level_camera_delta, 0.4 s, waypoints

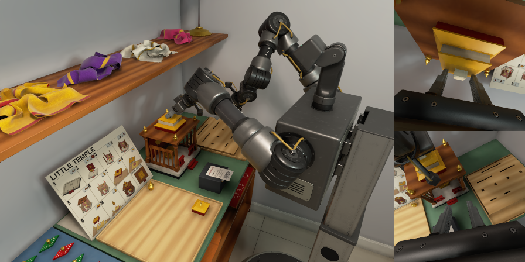R 109 575 1115, -49 77 41, 64 0 77, 34. L -130 596 1178, -67 67 32, -43 0 -90, 48. Base. Camera 884, 0 51 86, 100 0 0

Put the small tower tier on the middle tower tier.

R500500500 L533481470500514500500 B500500500
